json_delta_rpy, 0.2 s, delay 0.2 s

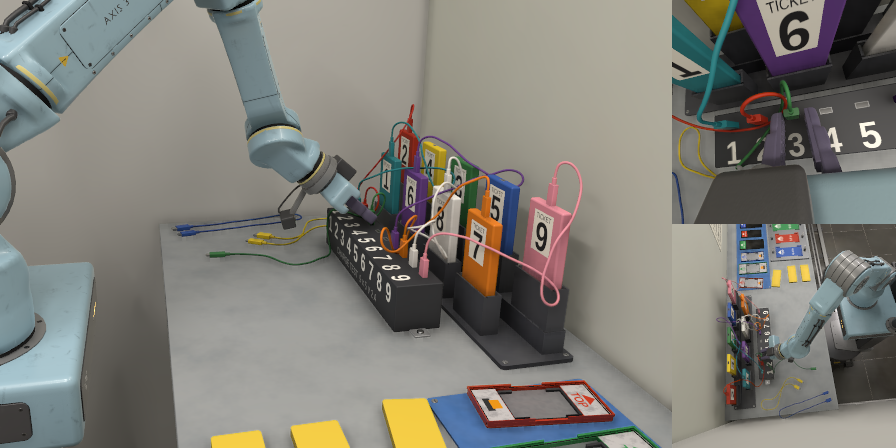R 600 283 886, 77 -1 -64, -1 -100 0, 21. Base. Camera 254 -732 1212, 27 91 -31, 96 -27 3

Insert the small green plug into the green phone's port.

{"arm": {"position": {"x": -27.3, "y": 0.1, "z": 21.1}, "rotation": {"roll": -0.1, "pitch": 2.8, "yaw": -0.1}}}
